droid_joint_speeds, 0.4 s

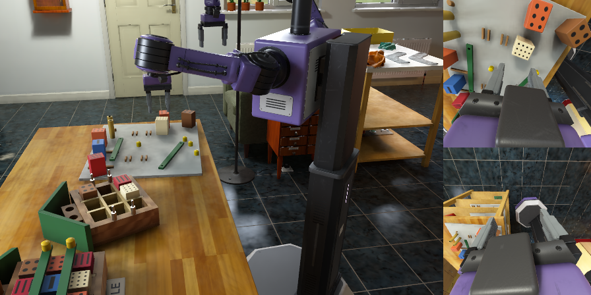R joints 144 36 41 88 100 101 -142, 529 -244 278, 0 0 -100, -62 -79 0, 94. L joints 112 49 67 108 -49 -96 37, 482 194 121, -1 0 -100, -74 -68 0, 52. Torso joints 739. Base. Camera -406 1239 596, 47 -78 -42, -86 -52 0

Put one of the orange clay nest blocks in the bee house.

[0.00, 0.00, 0.00, 0.00, 0.00, 0.00, 0.00, 0.00, -0.15, -0.57, 0.07, -0.52, 0.05, 0.07, -0.07, 0.44, 0.000, 0.000, 0.000, 0.000]
